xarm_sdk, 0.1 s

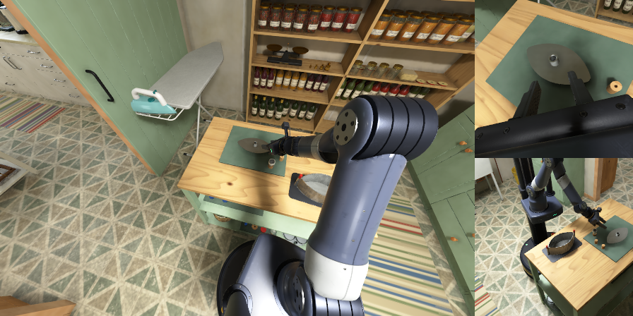R 529 311 924, 37 63 -68, 87 -50 1, 46. Base. Camera 4 190 1524, 51 29 -81, 49 -87 0
arm.set_servo_cartesian([529.4, 310.8, 924.4, 179.6, -47.2, 60.2])
arm.set_gripper_position(357)
base.move(0.0, 0.0, 0.0)

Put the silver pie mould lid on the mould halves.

arm.set_servo_cartesian([541.5, 329.6, 903.6, 179.5, -47.2, 60.2])
